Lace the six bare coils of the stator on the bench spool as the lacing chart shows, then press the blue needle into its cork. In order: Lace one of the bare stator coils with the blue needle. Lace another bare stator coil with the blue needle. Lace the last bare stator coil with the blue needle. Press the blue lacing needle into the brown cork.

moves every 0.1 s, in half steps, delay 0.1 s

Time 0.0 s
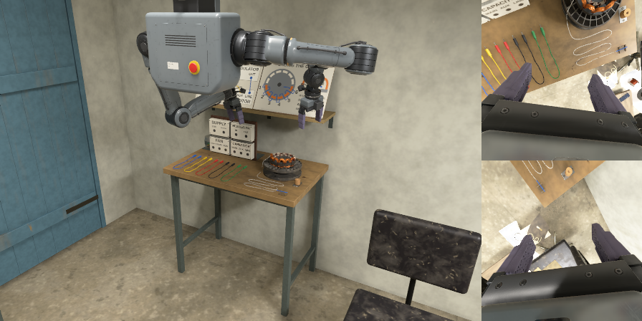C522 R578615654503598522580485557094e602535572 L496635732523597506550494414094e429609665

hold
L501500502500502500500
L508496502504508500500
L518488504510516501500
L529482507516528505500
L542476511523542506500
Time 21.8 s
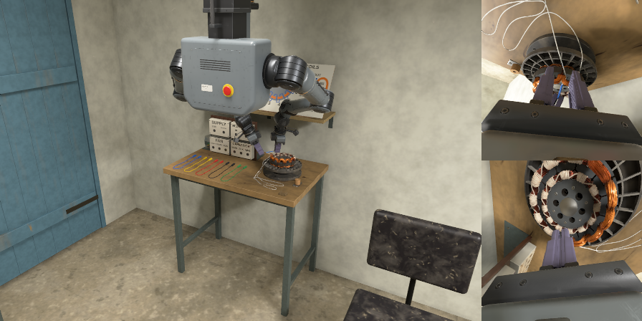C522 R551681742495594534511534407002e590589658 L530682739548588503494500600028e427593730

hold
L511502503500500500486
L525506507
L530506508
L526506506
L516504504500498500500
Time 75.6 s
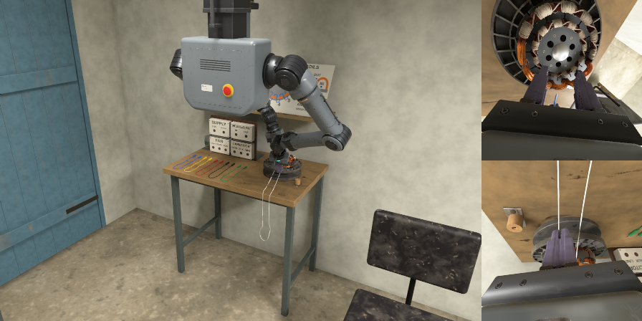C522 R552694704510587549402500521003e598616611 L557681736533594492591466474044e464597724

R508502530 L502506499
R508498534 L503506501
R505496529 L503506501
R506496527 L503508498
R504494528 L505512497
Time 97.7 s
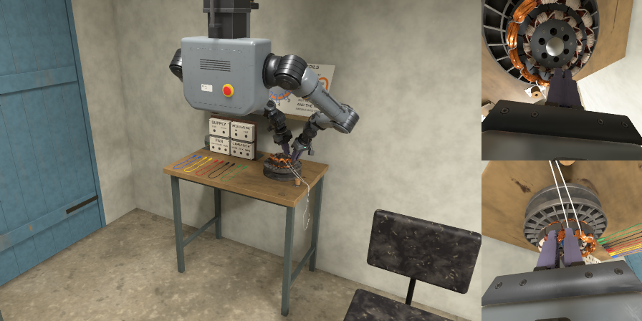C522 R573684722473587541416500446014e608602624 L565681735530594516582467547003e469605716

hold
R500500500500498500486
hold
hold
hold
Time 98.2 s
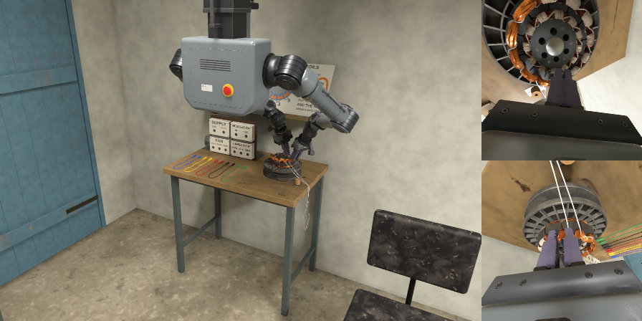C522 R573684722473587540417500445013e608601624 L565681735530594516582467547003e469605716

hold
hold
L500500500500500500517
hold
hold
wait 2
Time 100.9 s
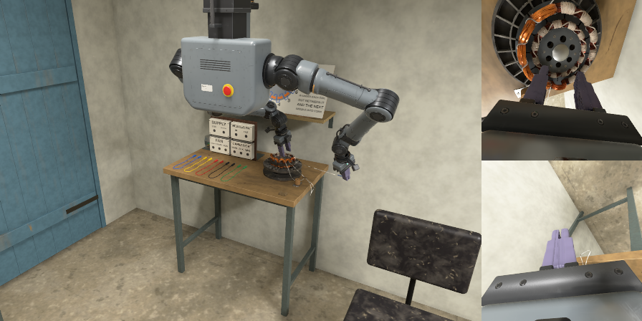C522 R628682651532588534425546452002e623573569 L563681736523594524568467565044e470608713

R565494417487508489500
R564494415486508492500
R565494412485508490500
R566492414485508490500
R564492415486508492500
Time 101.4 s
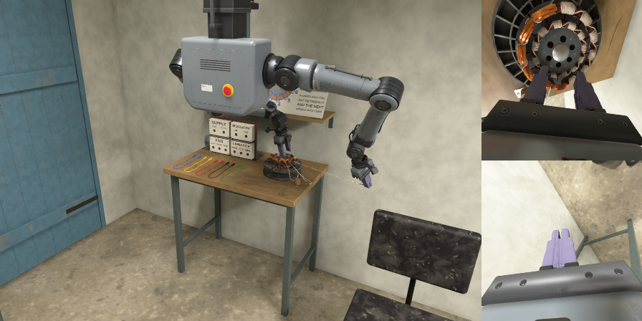C522 R646680627543588520426547451003e623562561 L563681736523594524568467565044e470608713

R565492417486508492500
R564492415485508490500
R564492415485508490500
R565490417488506491500
R564490415489506493500
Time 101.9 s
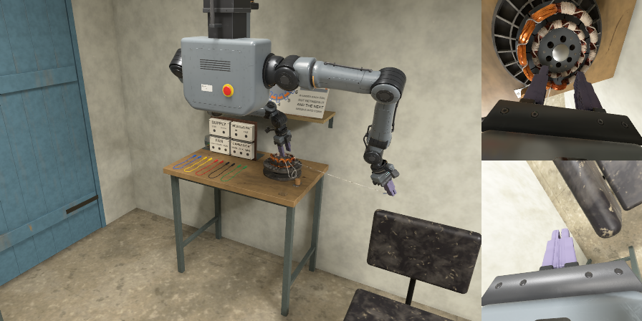C522 R665678603551586505427546450003e622554557 L563681736523594524568467565044e470608713

R562492416491508496500
R562492419492508498500
R562492419493506500500
R562492416494506501500
R562492416494506501500
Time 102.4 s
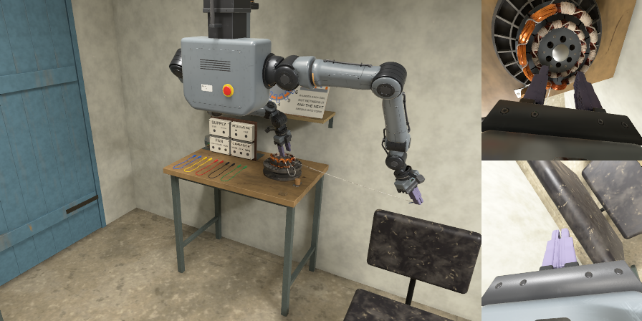C522 R682676580553585494425544451003e621549555 L563681736523594524568467565044e470608713

R563492418493506500500
R562492419493508500500
R562492419495508499500
R562492416495506499500
R562492416493506500500
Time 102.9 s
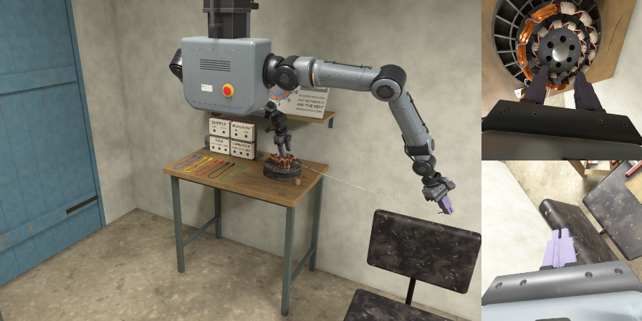C522 R700673556552584486421541454003e621552556 L563681736523594524568467565044e470608713

R562492419494506501500
R559492425494506501500
R543494443495506499500
R525496467
R510498485
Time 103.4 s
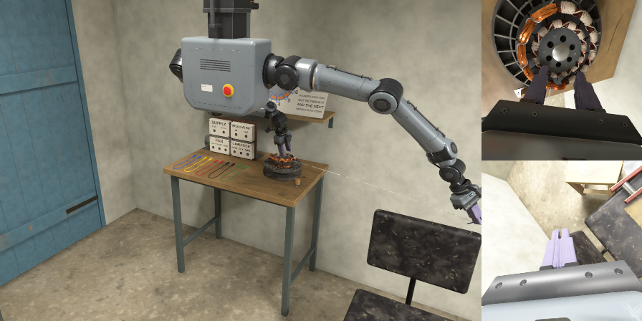C522 R714672537551583479419539456003e622563559 L563681736523594524568467565044e470608713

hold
hold
hold
R479504535502498499500
R453508575504496500500
R442510593504494500500
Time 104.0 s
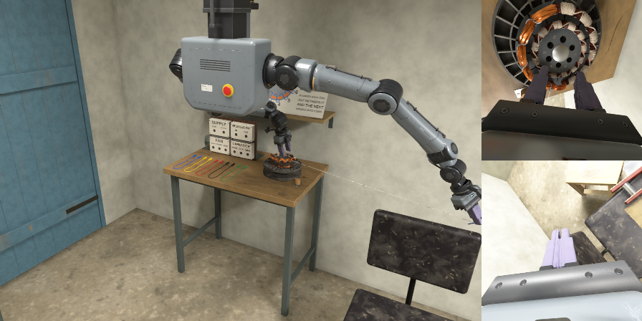C522 R713672539551583480419539456003e622562558 L563681736523594524568467565044e470608713

R443512593507492500500
R443512590507492500500
R442510588507494500500
R442512591507494500500
R443510590507492500500
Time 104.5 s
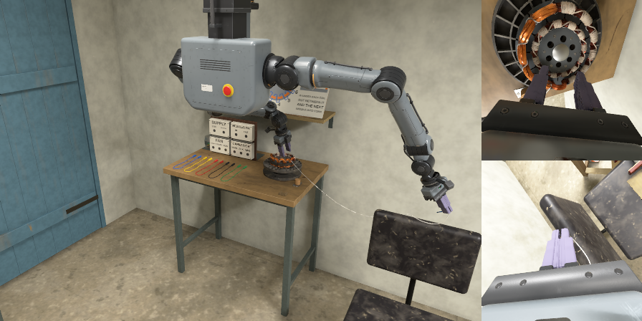C522 R695675567553584489423542453003e621552556 L563681736523594524568467565044e470608713

R443510590507492500500
R442512588507494500500
R442512588505494501500
R443510590505492501500
R443512590508492502500
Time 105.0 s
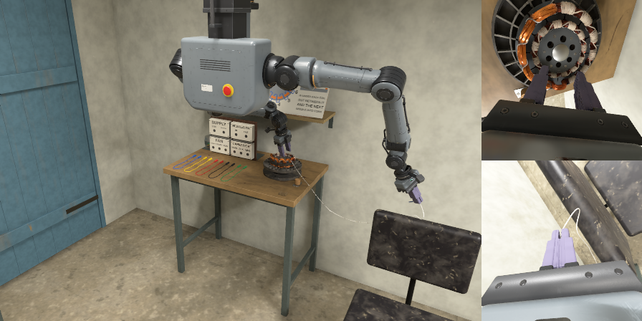C522 R681678589553585497425545451003e622553557 L563681736523594524568467565044e470608713

R441512589511494503500
R441512589513494506500
R442512591515492510500
R442510591515492510500
R440510592515492510500e506526522
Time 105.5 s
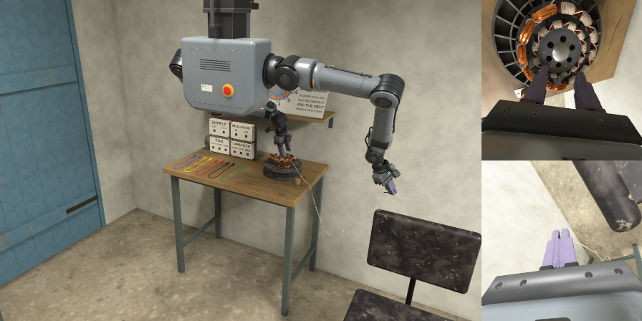C522 R665681615549587509427547451003e623560560 L563681736523594524568467565044e470608713

R440512592515492510500
R441510594515492510500
R438512589513492511500
R439510590515492510500
R441510589515492510500
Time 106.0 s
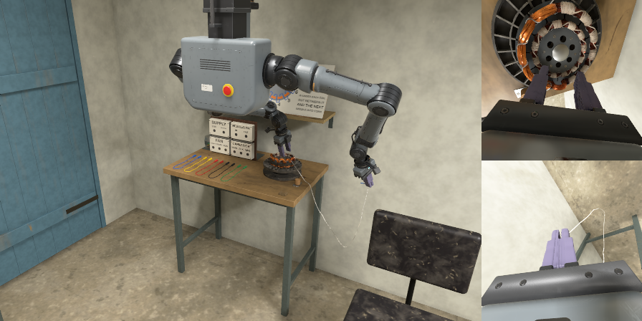C522 R648684641539589525426546452003e624569566 L563681736523594524568467565044e470608713

R441510589514490513500
R438510589507488521500
R437510587502484527500
R436512585499482531500 L501500502
R436510585500482532500e498536568
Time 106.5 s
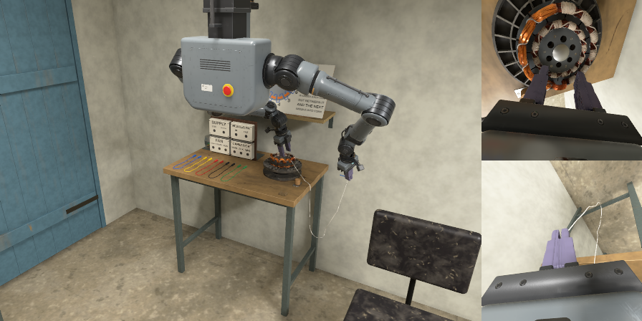C522 R631687666521591537424538447003e623580577 L563681736523594524568467565044e470608713

R436510585499484531500e496534574
R436508585499484531500e490536579
R432510583499482531500
R434508582499482531500
R437508580499482531500
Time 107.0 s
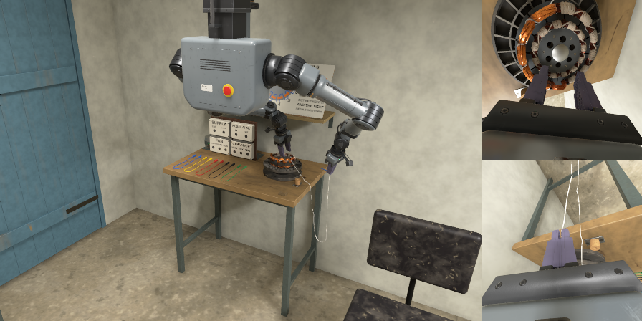C522 R612689689487592537426515434003e621591598 L563681736523594524568467565044e470608713

R440508576500484528500
R444510564499490519500
R448510555501494509500
R450514549
R454514545
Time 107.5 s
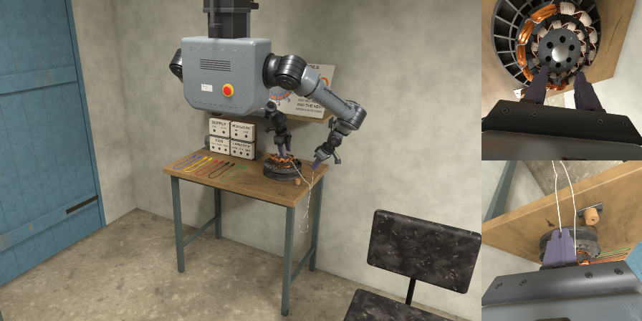C522 R596692709463587533433500426003e613597620 L563681736523594524568467565044e470608713

R467510531500500500500
R481506515
hold
hold
R500500500
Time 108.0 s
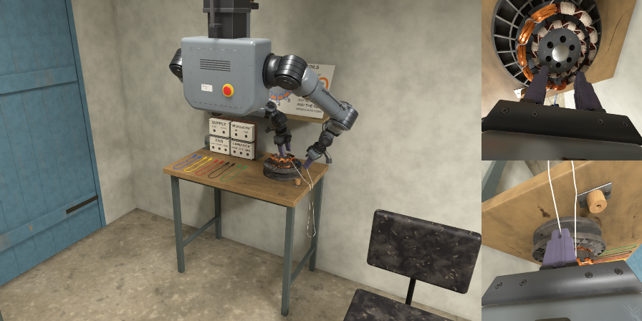C522 R588694716463587533433500425003e608600627 L563681736523594524568467565044e470608713

hold
hold
hold
R490500510 L501502502500500500470
R478502522501500502500 L501506502
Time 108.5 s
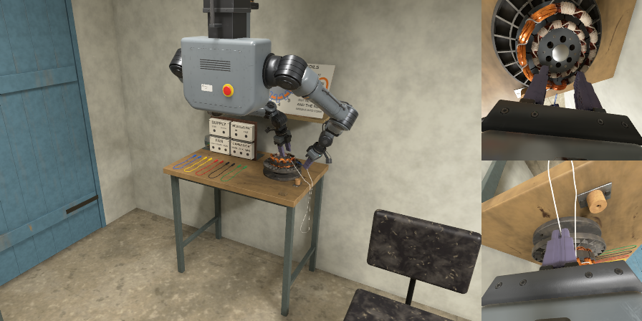C522 R588694716463587533433500425003e608600627 L563681736523594524568467565044e470608713

R473500525 L501506502
R477496520 L501506502
R480494518 L504508502
R480494518 L505512504
R480494518 L505516504
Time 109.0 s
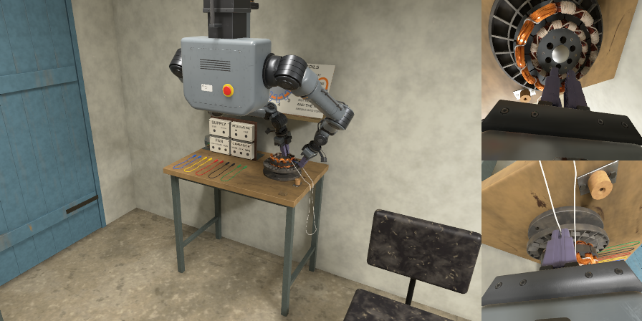C522 R582694722462586534433500425003e604600633 L564684737523594524568467565014e471607712

R479494519 L505518504
R479496519 L503518505
R479496516 L503516505
R487496510 L504512502
R496498505 L503508501
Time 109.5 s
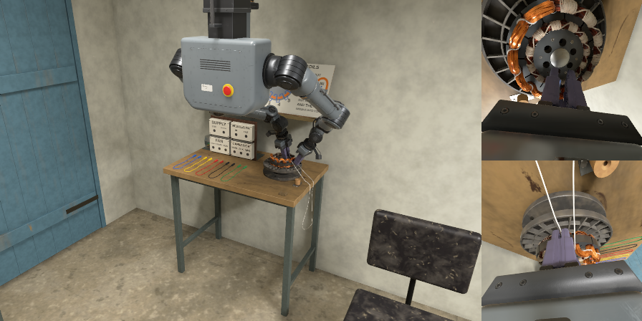C522 R576692727462586534433500425003e602601637 L565688738523594524568467565014e473607712

hold
hold
L499500498500500500486
hold
L500500500
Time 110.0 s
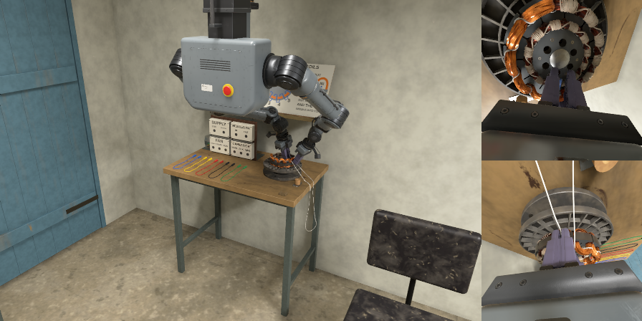C522 R576692728462586534433500425003e601601637 L565689738523594524568467565014e473607711

hold
R500500500500500500511
hold
hold
hold
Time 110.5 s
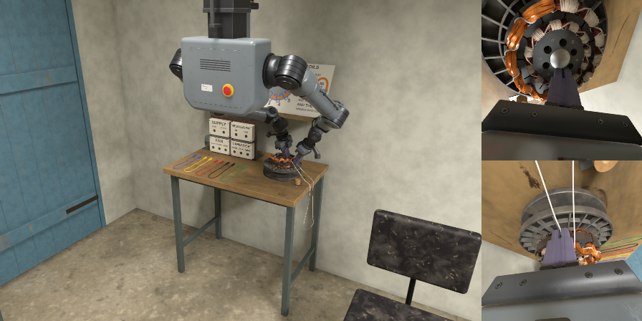C522 R576692728462586534433500425003e601601637 L565689738523594524568467565003e473607711

R502498499 L498498501
R508486493 L487494510505500504500
R515472487500500500514 L479488519510500510500
R521468488504502502500e531486473 L478482522511500512500
R521470493508502507500 L480476521509500511500
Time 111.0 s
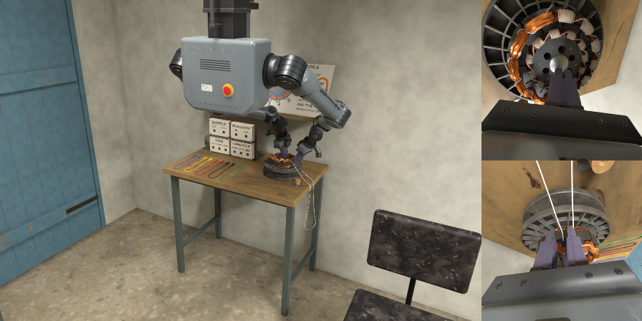C522 R578688726462586534433500426028e606599633 L562687741519594529570467564002e472606713

R518474499516502512500 L486470512
R514478508525504516500 L498468504499496498500
R515482510529506518500 L509478495491490489500
R517480509530506520500 L516492491486486480500
R518478511530506520500 L521500488483484475500
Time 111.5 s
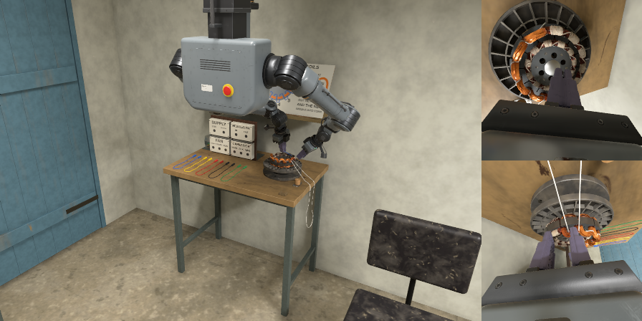C522 R582682727455574549430505428028e609600624 L561680742518594529567467566002e471606714

R518478511529506518500 L521502488482484473500
R519480510529506518500 L524502489482484473500
R518482508522508522500 L523502487482484473500
R510488506494524538500 L523502487482484473500
R502494503464538558500 L522502490486486476500
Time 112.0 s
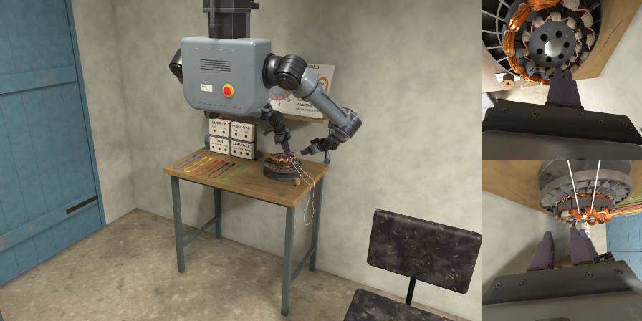C522 R588676729447548570423506437028e608606616 L567681739539591517545465582002e464612711

R500500500450544566500 L513500495491492484500
R500502500446546568500
R500500500446546567500
R500500500447544569500
R500500500449546568500
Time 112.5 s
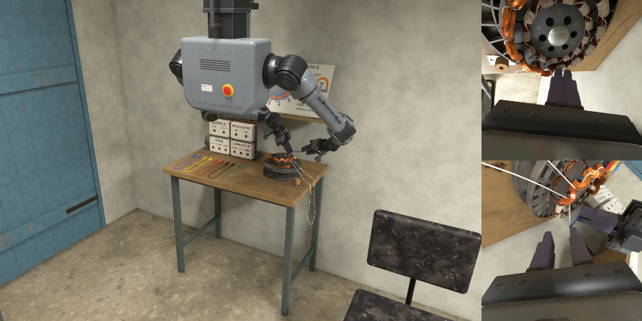C522 R588676729446547570422440481028e603610616 L570681738547587514537466586002e462613710

R498500501448546567500
R497500499446544568500
R500500500446544568500 L500500500
R501500502448546567500
R500500500452542562500
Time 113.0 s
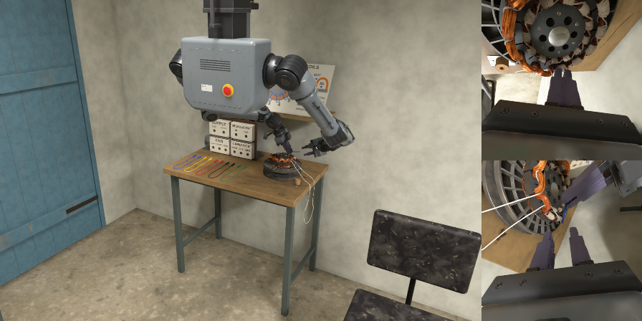C522 R588676729446547570481412544028e597615618 L570681738546587514537466586003e462613710

R500500500470526540500
R501500502
hold
hold
hold
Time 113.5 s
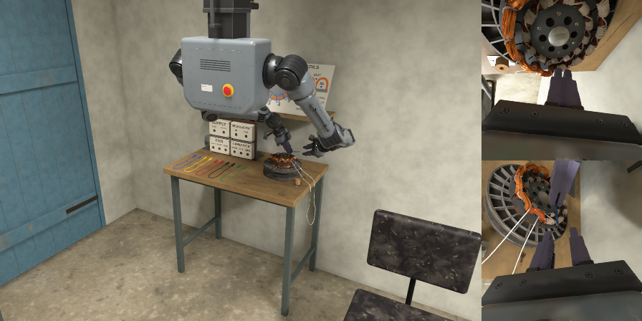C522 R588676730446547570518425563028e594616619 L570681738546587514537466586003e462613710

hold
hold
hold
hold
hold
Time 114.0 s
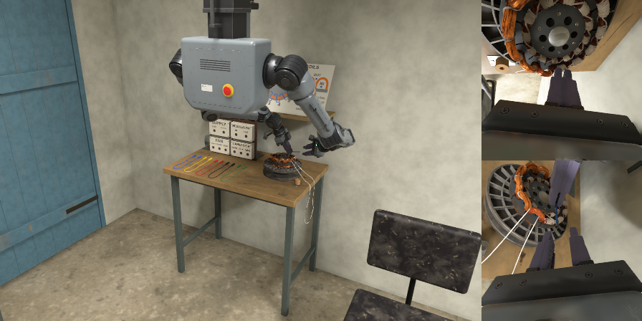C522 R588676730446547570517425563028e594616619 L570681738546587514537466586003e462613710

hold
hold
hold
hold
hold
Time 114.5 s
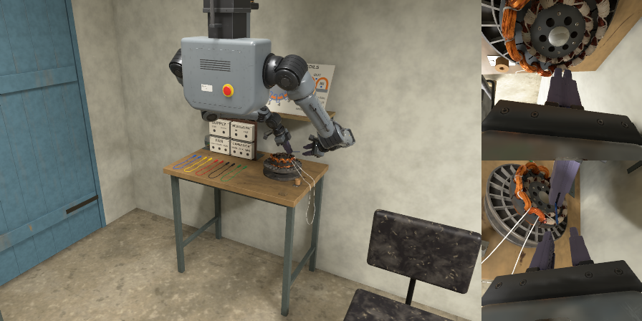C522 R588676730446547570517424563028e594616619 L570681738546587514537466586003e462613710

hold
hold
hold
hold
R490502503500500500486
R482506508
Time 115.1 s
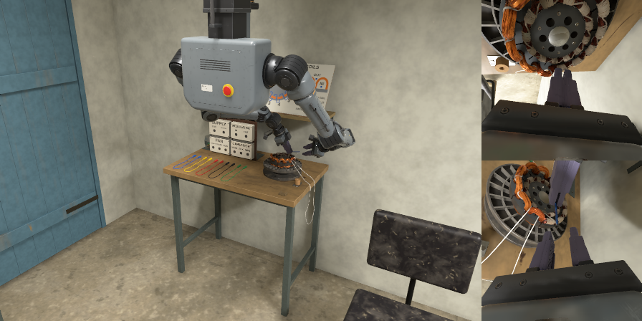C522 R588676730446547570517424563028e594616619 L570681738546587514537466586003e462613710

R478508510
R479508512
R478508510
R480506509
R487506505
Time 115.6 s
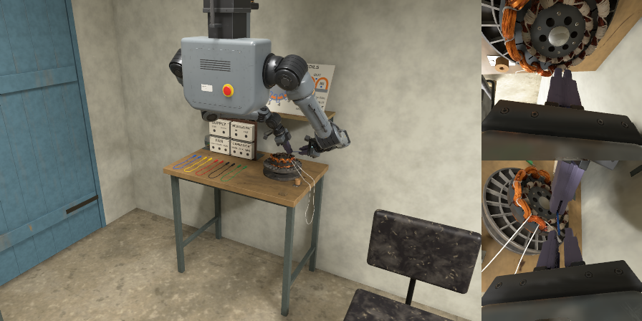C522 R582678733446547570517424563014e591618621 L570681738546587514537466586003e462613710

R493504504
hold
hold
R502500499500500500486
hold
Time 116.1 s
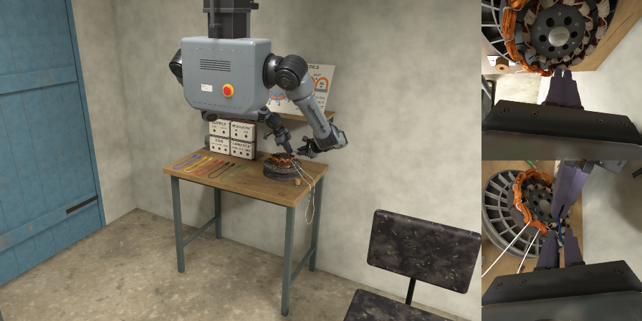C522 R581678733446547570517424563014e590618621 L570681738546587514537466586003e462613710

hold
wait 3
L500500500500500500517
hold
hold
hold
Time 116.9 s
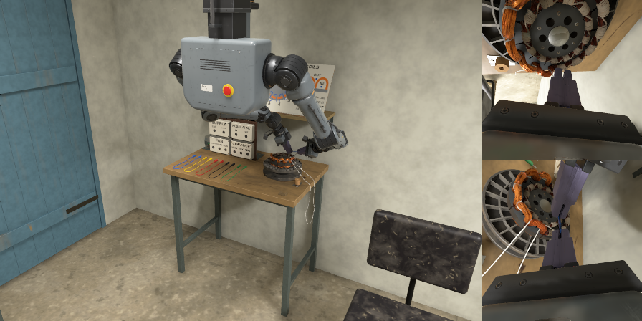C522 R581678733446547570517424563002e590618621 L570681738546587514537466586003e462613710

hold
hold
R503500498 L500496500
R529498486 L499482498
R558496472e532480488 L496468498500498500540
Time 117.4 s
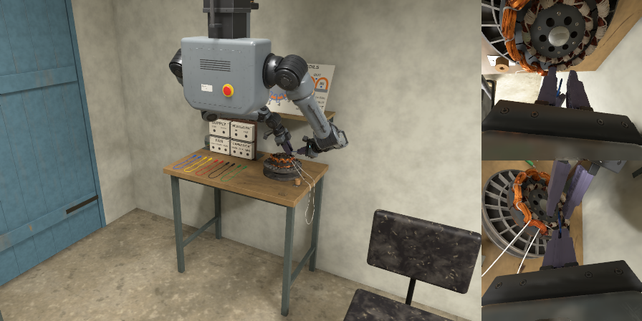C522 R581678733446547570517424563002e591618621 L570680738546587514537466586020e462613710

R571492464 L492468498496488500500
R571488464499500498500 L484476496493480500500
R564486463494504490500 L476484495490472499500
R562482464488508479500 L474490494488468500500
R566478462484508472500 L473492493488466500500
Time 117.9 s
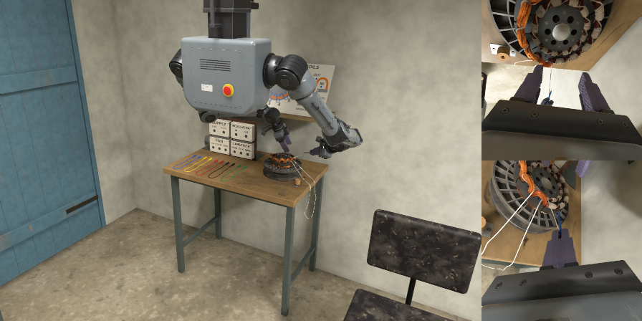C522 R599676724449550570515425564002e599613616 L566673737545588516524470592060e459616708

R569472463483510470500 L474490494487466498500
R568468461483510470500 L474490494487468498500
R568468459483510470500 L473492493488468500500
R571468459483510470500 L472492491488466500500
R569468460484508472500 L472490491490466499500
